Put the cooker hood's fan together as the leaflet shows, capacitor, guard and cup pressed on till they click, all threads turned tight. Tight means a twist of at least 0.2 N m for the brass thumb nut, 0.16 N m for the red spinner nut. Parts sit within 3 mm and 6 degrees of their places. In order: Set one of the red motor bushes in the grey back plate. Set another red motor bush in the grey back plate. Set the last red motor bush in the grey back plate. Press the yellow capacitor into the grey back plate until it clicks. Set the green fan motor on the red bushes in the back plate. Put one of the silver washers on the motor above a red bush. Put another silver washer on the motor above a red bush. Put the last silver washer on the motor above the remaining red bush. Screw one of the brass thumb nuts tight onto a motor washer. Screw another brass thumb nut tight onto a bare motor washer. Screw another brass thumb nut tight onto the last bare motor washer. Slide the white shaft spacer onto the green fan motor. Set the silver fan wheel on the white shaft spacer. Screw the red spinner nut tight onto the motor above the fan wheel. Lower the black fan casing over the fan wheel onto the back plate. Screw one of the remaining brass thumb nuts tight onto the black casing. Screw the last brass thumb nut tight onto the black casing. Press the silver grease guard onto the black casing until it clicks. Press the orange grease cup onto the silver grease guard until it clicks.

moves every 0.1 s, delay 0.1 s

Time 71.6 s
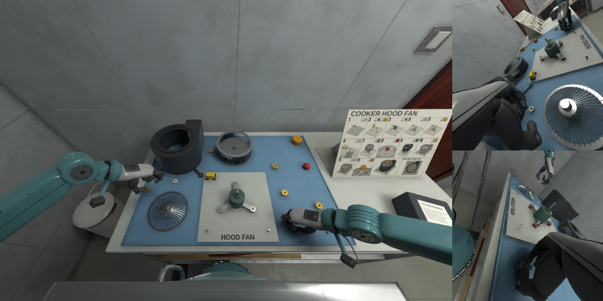C549 R559648290500600500416500554005t518531607i518560608m506543572e629561243 L430625319500600500422500438016t517475607i517431608m506456574e373576244 E500549

R498487502m500500497
R488481509t500502498i501495497m500500497
R477478519m500500497
R466479528i501495498m500500497
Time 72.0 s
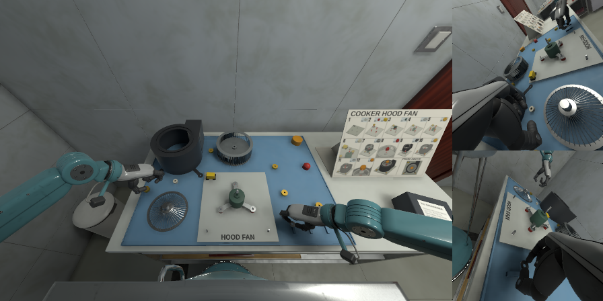C548 R554641294500600500416500554005t518531607i518560608m506543568e628562246 L430625319500600500422500438016t517475607i517431608m506456574e373576245 E500549

R459483533m500500497e480527535
R456487536m500500497
R456490537
R455493536
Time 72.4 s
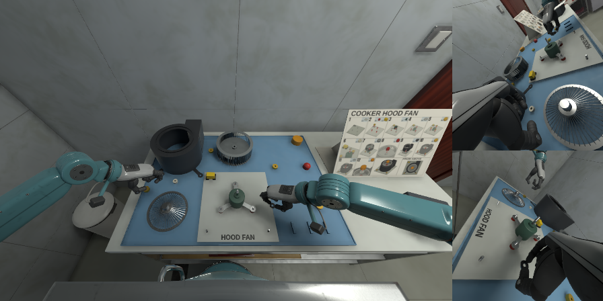C549 R538635307500600500416500554005t518532607i518560608m506543565e621570257 L430625319500600500422500438016t517475607i517431608m506456574e373575244 E500549

R455495536m500501500
R456498536
R457501535t499502499
R464506529
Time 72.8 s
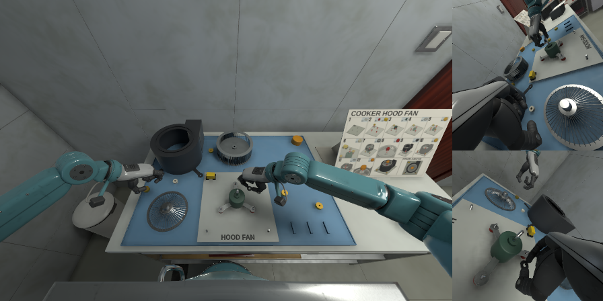C549 R516634324500600500416500554006t518532607i518560608m506544564e600581277 L430625319500600500422500438016t517475607i517431608m506456574e373575244 E500549

R472510522
R484513513
R494511506
R500507501
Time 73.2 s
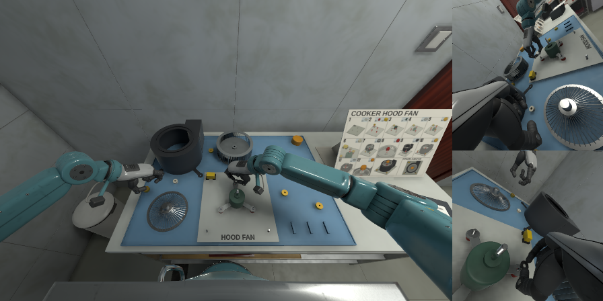C549 R509638331500600500416500554006t518531607i518560608m506544564e591584282 L430625319500600500422500438016t517475607i517431608m506456574e373575244 E500549

R500502500500500500500
hold
R500500500
hold
R500502501
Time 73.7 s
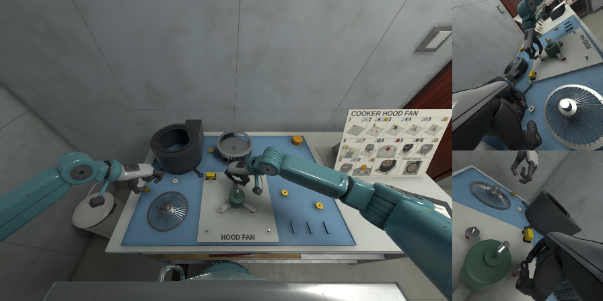C549 R508639331500600500416500554006t518531607i518560608m506544564e591584282 L430625319500600500422500438016t517475607i517431608m506456574e373575244 E500549

R500504501
R500505501
R500505500
R500506500
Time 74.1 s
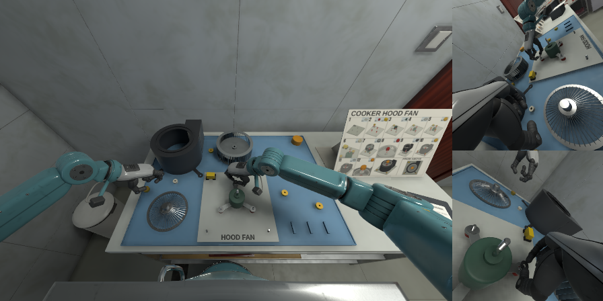C549 R509640331500600500416500554006t518531607i518560608m506544564e590585282 L430625319500600500422500438016t517475607i517431608m506456574e373575244 E500549

R500506500
R500506500
R500506500
R501505500
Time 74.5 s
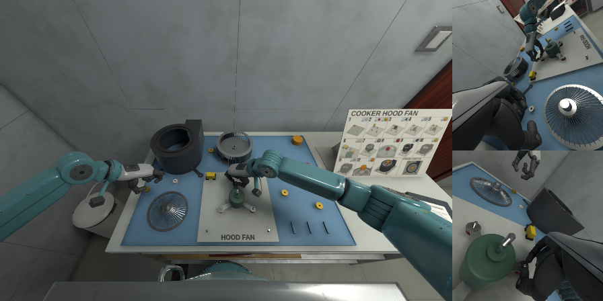C549 R508643331500600500416500554006t518531607i518560608m506544564e590586281 L430625319500600500422500438016t517475607i517431608m506456574e373575244 E500549

R501504500
hold
hold
R500500500t500501499i500497499
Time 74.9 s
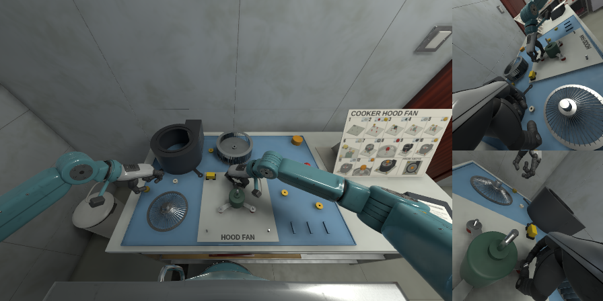C548 R509644331500600500416500554006t518531607i518560608m506544564e589586281 L430625319500600500422500438016t517475607i517431608m506456574e373575244 E500549

Ri500499500
R500499500t500499500i500501500
R500497500t500498500i500502500
R500494500t500497501i500503500
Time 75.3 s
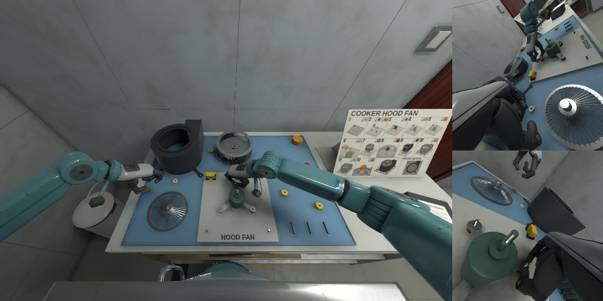C549 R509644331500600500416500554006t518531607i518560608m506544564e590586281 L430625319500600500422500438016t517475607i517431608m506456574e373575244 E500549

R500492500t499494500i499508500m500499504
R500492500i499507499m500500506
R500493500m500499507
R500495500t500500499m500500505
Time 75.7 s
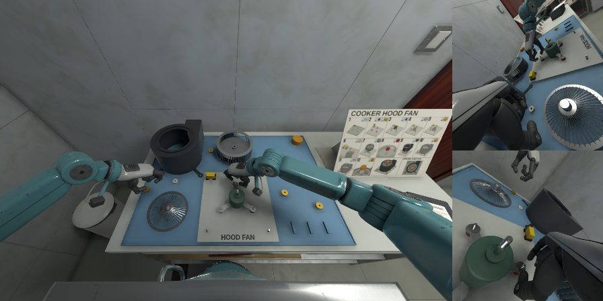C549 R509640331500600500416500554016t517525607i517568608m506544570e590585282 L430625319500600500422500438016t517475607i517431608m506456574e373575244 E500549

Rm500500504
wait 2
Rt500499501i499501502
Rt501494509i498508511
Rt501481517i498522517
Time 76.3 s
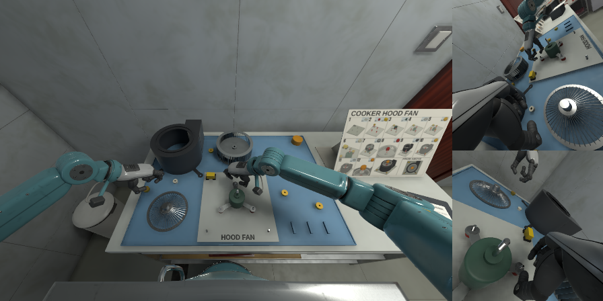C549 R509640331500600500416500554017t517525607i517570609m506544574e590585282 L430625319500600500422500438016t517475607i517431608m506456574e373575244 E500549

Rt500470515i499529513
Rt500471507i500523505
Rt498481500i501514499
Rt498492499
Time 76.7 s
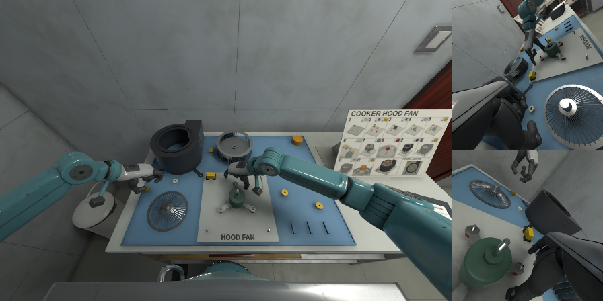C549 R509640331500600500416500554065t518493624i515602625m506544574e590585282 L430625319500600500422500438016t517475607i517431608m506456574e373575244 E500549

Rt498497499
hold
R500497500t500510501i500495501
R501492501t500514502i500489502
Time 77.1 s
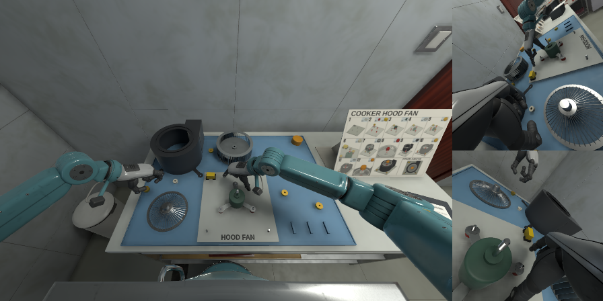C549 R509640331500600500416500554072t515488623i515605624m506544574e591585282 L430625319500600500422500438016t517475607i517431608m506456574e373575244 E500549

R509486505500501500500t500514501i500487501e509489503
R523483512500502500500i500487500
R536485518500502500500i500489500
R545489522500502500500t500503498i500488500
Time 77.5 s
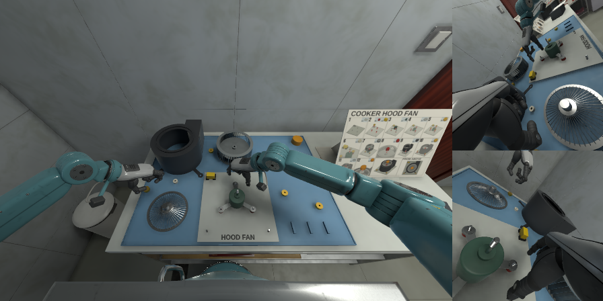C549 R513635334500600500417500555048t516504626i515590625m506544574e594581282 L430625319500600500422500438016t517475607i517431608m506456574e373576244 E500549

R550494524500503500500t500508499i500488500
R551498526500504500500t500512500i500488500
R550503526500503500500t500512500i500495500
R550507525500503500500t500510500i500496500
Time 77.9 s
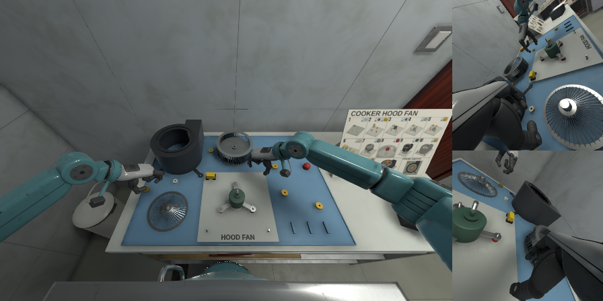C548 R536632345500600500420500559030t516513624i515574625m506544574e605574279 L430625319500600500422500438016t517475607i517431608m506456574e373576244 E500549

R544510522500503500500t500501500i500496499m500500499
R536513517500502500500t500499500i500499500m500500501
R524514512t500503500m500500501
R513513506t500504500i500498500m500500499
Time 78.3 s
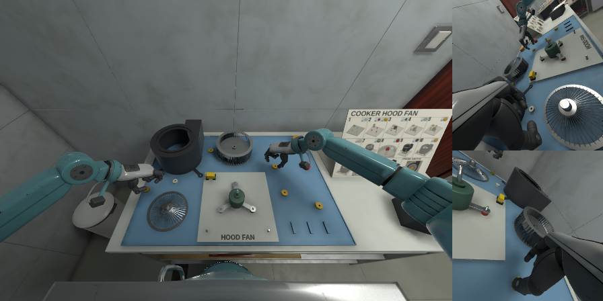C549 R554637353500600500422500562025t515518624i516572625m506543574e605574278 L430625319500600500422500438016t517475607i517431608m506456574e373576244 E500549

R505509502500501499500t500501500i499500500m500500499
Rt500501500i500498500
Ri500501500m500500501
hold
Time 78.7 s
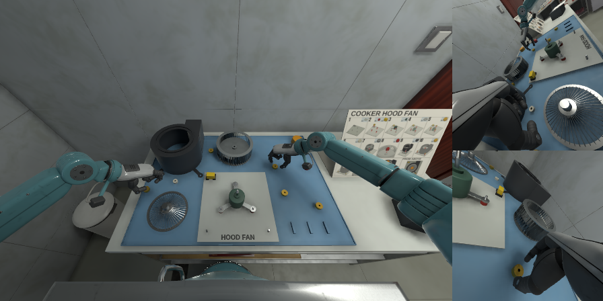C549 R556640354500600500422500563022t516520624i515571625m506543573e605575278 L430625319500600500422500438016t517475607i517431608m506456574e373576244 E500549

hold
R500504501
R500508501
R500510501
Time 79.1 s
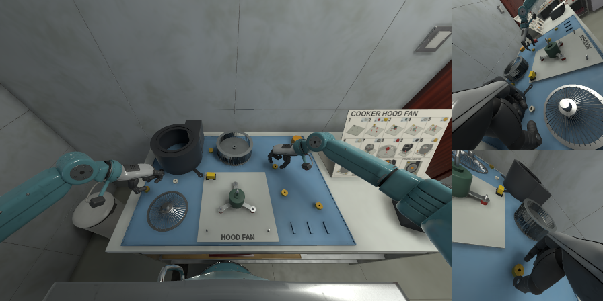C548 R556641355500600500422500563022t516521624i515572625m506543574e604575278 L430625319500600500422500438016t517475607i517431608m506456574e373576244 E500549

R500510500t500503500i500498500
R500507500t500505500i500496500
R500505500i500496500
Rt499504500i499496500
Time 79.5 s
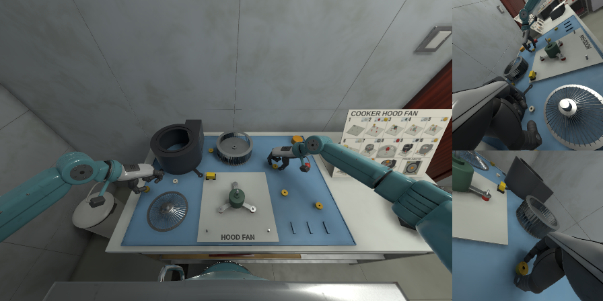C549 R556645355500600500422501563016t516525624i516569625m506543574e603577279 L430625319500600500422500438016t517475607i517431608m506456574e373576244 E500549

R499502500t499504500i499496500
Rt500504500i500495500
R500500500t500499500i501495500
Rt500499500i500499500
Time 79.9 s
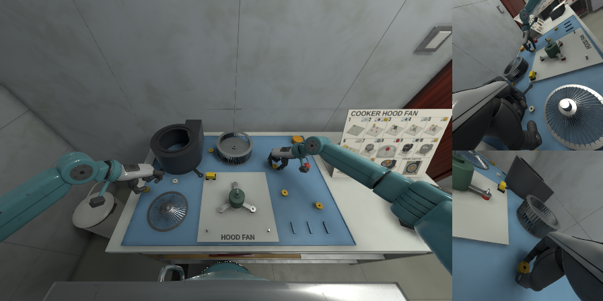C549 R556645355500600500422500563012t515528624i515565626m506543574e603577279 L430625319500600500422500438016t517475607i517431608m506456574e373576244 E500549

Rt500505499i500496499m500500499
R500499500t501511498i501492498m500500497
R500494500t501513497i502489496
R498486499t501511497i502489496m500500497
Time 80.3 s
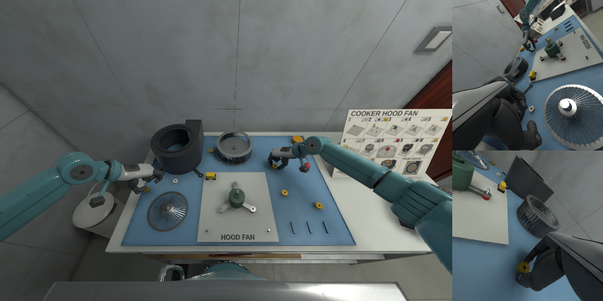C549 R556645355500600500422501563010t515529624i515564625m506544572e603577279 L430625319500600500422500438016t517475607i517431608m506456574e373576244 E500549

R490475492t501511497i502488496m500500497
R480468483m500500497e515486496
R470466475m500500497e514486495
R463468470
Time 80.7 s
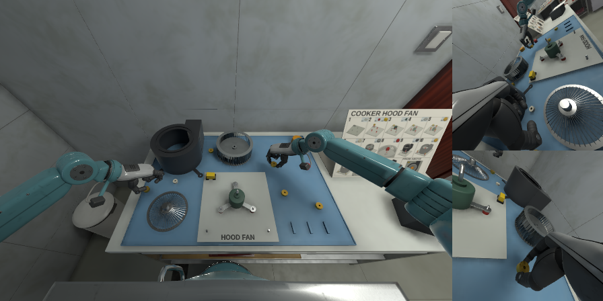C549 R548632348500600500422500563009t515529624i516563625m507544568e608572277 L430625319500600500422500438016t517475607i517431608m506456574e373576244 E500549

R459472466m500500497
R457475465
R456478464m500500497
R455481464
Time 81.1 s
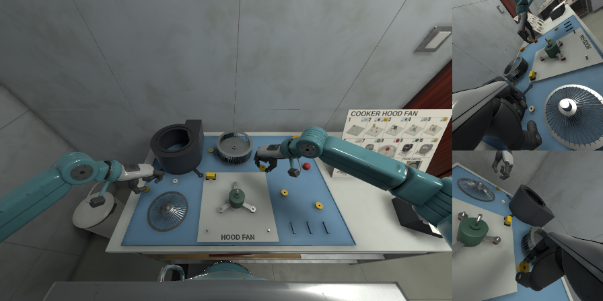C549 R530621334501600500422500563009t515529624i516563625m507544565e608572277 L430625319500600500422500438016t517475607i517431608m506456574e373576244 E500549

R454486463
R454490463m500501498
R454495462
R454502462
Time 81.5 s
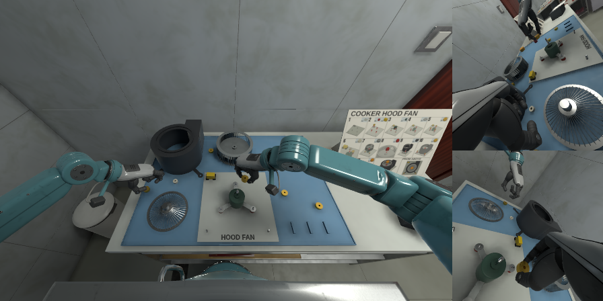C549 R510616318500600500422500563010t515529624i516563625m507545563e598578282 L430625319500600500422500438016t517475607i517431608m506456574e373576244 E500549

R457514465
R462525470
R475533479e480521493
R487535489e491515490
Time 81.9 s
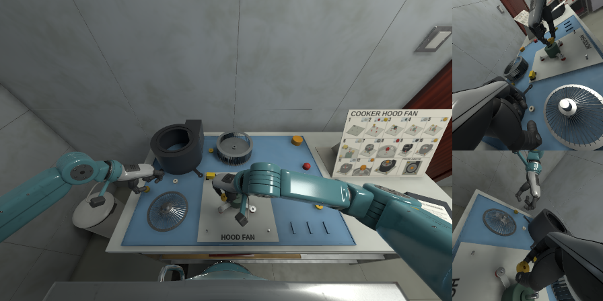C548 R494625305500600500422501563010t515529624i516563625m507545562e585588282 L430625319500600500422500438016t517475607i517431608m506456574e373576244 E500549

R495528496e498510491
R499518499
R500508500
hold
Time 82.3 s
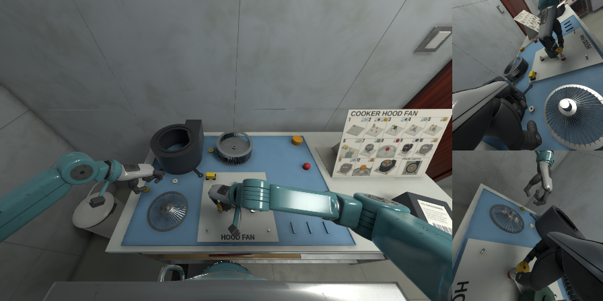C549 R493634304500600500422500563010t515529624i516563625m507545562e584591279 L430625319500600500422500438016t517475607i517431608m506456574e373576244 E500549

hold
R501500500
R501502501
R501503501
R501505501
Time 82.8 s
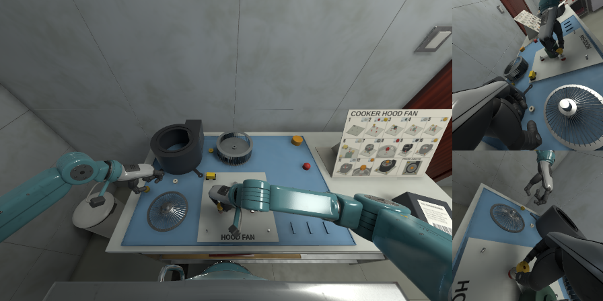C549 R493635304500600500422500563010t515529624i516563625m507545562e584591279 L430625319500600500422500438016t517475607i517431608m506456574e373576244 E500549

R500505500
R500506500
R500506500
R500505500
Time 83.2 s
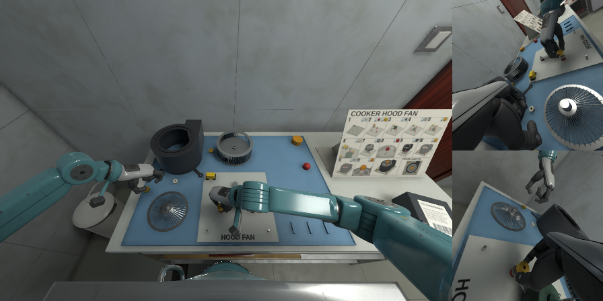C549 R493637304500600500422500563010t515529624i516563625m507545562e584592278 L430625319500600500422500438016t517475607i517431608m506456574e373576244 E500549

R500503500
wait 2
Rt500506499i500494499
Rt500499500i500499500
Ri500501500
Rt500498500i500501500
Rt500498500i500502500
Rt500497500i500502500
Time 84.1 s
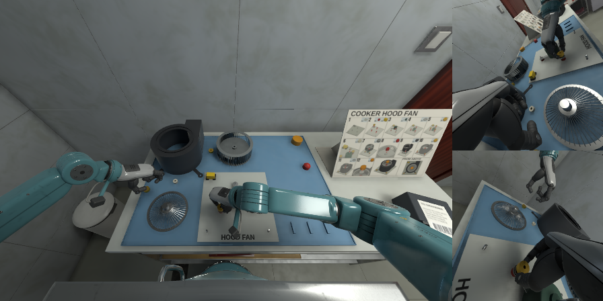C549 R493638304500600500422500563015t515526624i515567625m507545562e584592278 L430625319500600500422500438016t517475607i517431608m506456574e373576244 E500549

Rt500498500i500502500
Rt500498500m500499503
Ri500502500m500499507
Rm500499508
R494500499m500500506
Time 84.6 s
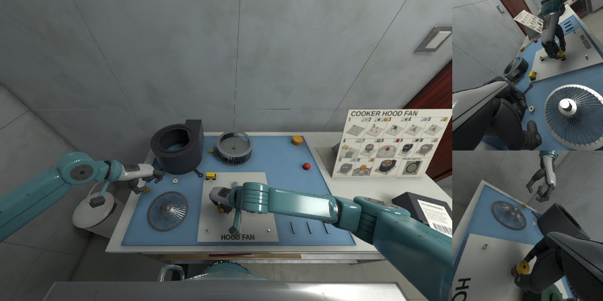C549 R493638304500600500422500563016t515525624i515568625m507543567e584592278 L430625319500600500422500438016t517475607i517431608m506456574e373576244 E500549

R484500499m499500505
R478500502m500500502
R479499508501500501500m500500502
R486499515t501506499
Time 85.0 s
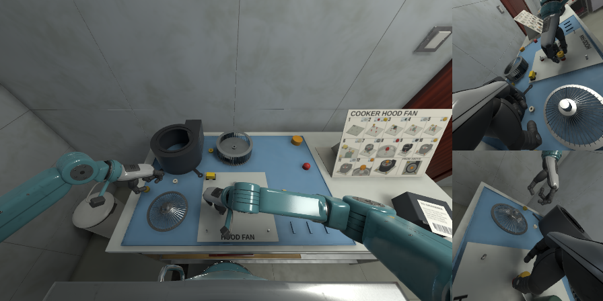C548 R486638305500600499422500563023t517518625i515569625m507543573e577594280 L430625319500600500422500438016t517475607i517431608m506456574e373576245 E500549

R496499521t498508499
R507500520t496508499
R518501514t493505499
R521501503t493500500
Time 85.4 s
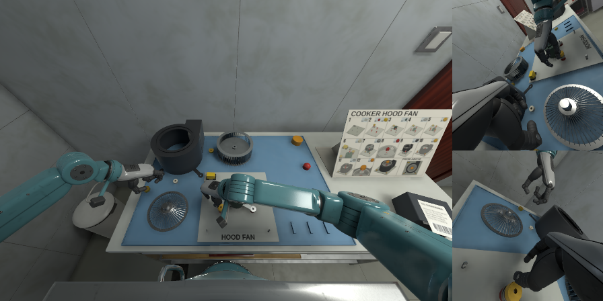C549 R486638311499600500422499563012t519529623i515569625m507543574e576592281 L430625319500600500422500438016t517475607i517431608m506456574e373576244 E500549

R519501493t494495501
R511501485t497493501
R501501480t500491502
R491501482t503492502e494504499
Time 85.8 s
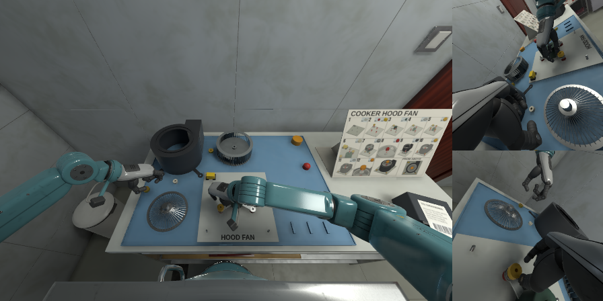C549 R492638308500600501422499563014t509528623i515569625m507543574e583592279 L430625319500600500422500438016t517475607i517431608m506456574e373576244 E500549

R483500489t506495501e486503503
R481500500t508501500
R482499510t508506500
R490499517t505511499
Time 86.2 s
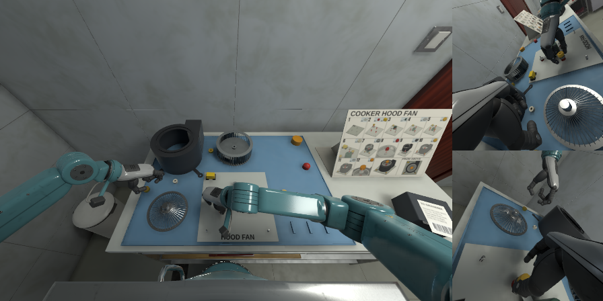C548 R486639305500600500422500563028t515513625i515569625m507543574e578593279 L430625319500600500422500438016t517475607i517431608m506456574e373576245 E500549

R501499521t501514499
R512499518t496512498
R520501511t493507499
R521502499t492500500
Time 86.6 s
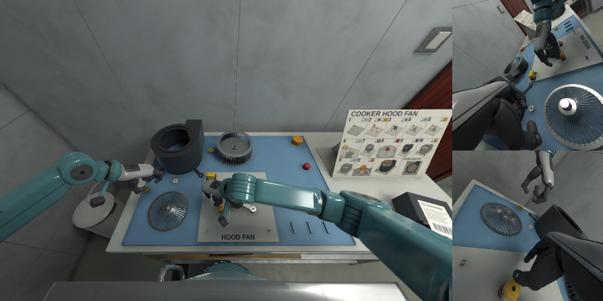C549 R487638311499600500422499563010t521531623i515569625m507543574e577592282 L430625319500600500422500438016t517475607i517431608m506456574e373576244 E500549

R516502488t493495501
R507501481t495491502
R496501480t499489502
R487501485t504489502
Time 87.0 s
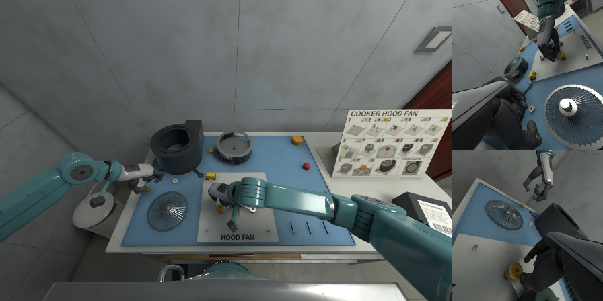C549 R491638307500600501422499563014t506527623i515569625m507543574e582592278 L430625319500600500422500438016t517475607i517431608m506456574e372576244 E500549

R480501492t509494502
R480500503t512501501
R485499513t511509500
R495499519t506514499
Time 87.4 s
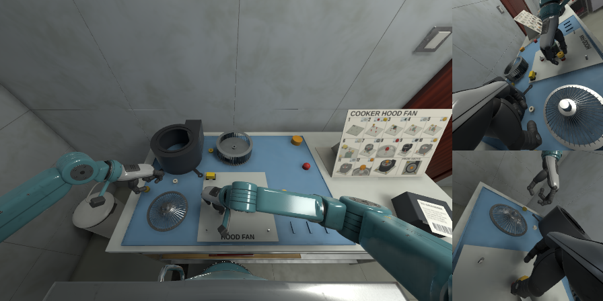C548 R485639307500600500422500563029t520512625i515569625m507543574e576594280 L430625319500600500422500438016t517475607i517431608m506456574e373576245 E500549

R506499520t499515499
R516500515t495512499
R521500506t493506499
R519502494t491499500e519496497
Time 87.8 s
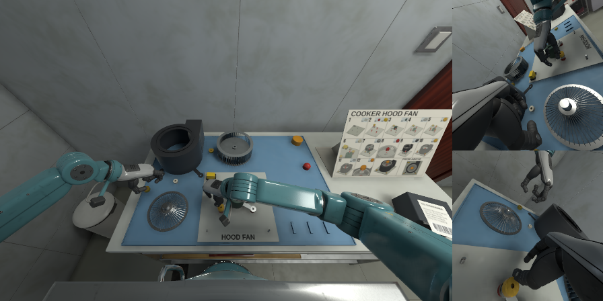C549 R489638312499600500422499563007t521534623i515569625m507543574e580592280 L430625319500600500422500438016t517475607i517431608m506456574e373576244 E500549

R513502484t492493501e514500494
R503502480t494488503
R492502480t499484503
R484502486t505484503
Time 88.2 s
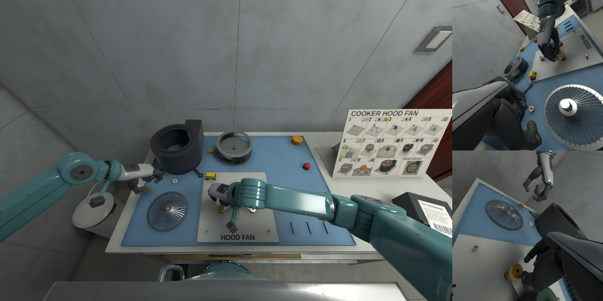C549 R491638307500600501422499563012t503529622i515569625m507543574e582592278 L430625319500600500422500438016t517475607i517431608m506456574e372576244 E500549

R479501494t511489503
R481500506t516499502
R487500515t516510501
R498499519t509517499
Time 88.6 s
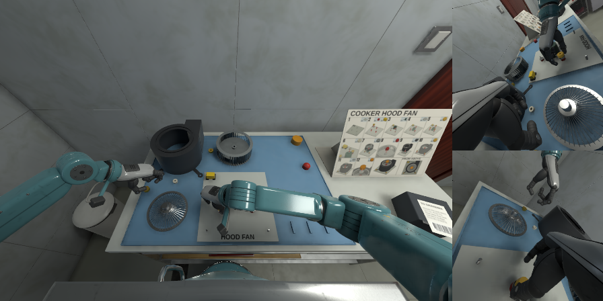C548 R485639307500600499422500563034t521507625i515569625m507543574e576593281 L430625319500600500422500438016t517475607i517431608m506456574e373576245 E500549

R510499518t500520499
R519500512t494517498
R522500504t489514499
R519500496t483508499
